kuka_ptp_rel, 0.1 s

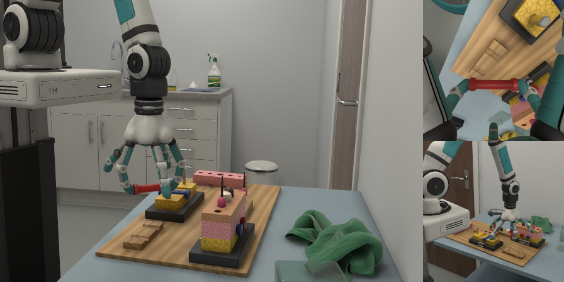R joints 9 29 130 0 21 -5, 444 -63 900, 0 0 -100, 100 -8 0, 158, tips 0 -119 127, 110 -36 130, 27 37 148, -69 95 129, -43 -15 147. Torso joints 760. Camera 960 -821 1170, -43 88 -19, 90 45 2

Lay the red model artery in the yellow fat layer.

PTP_REL {A1 -1.69, A2 -0.73, A3 0.55, A4 -0.11, A5 0.39, A6 -7.75}
GRIP(156.8)
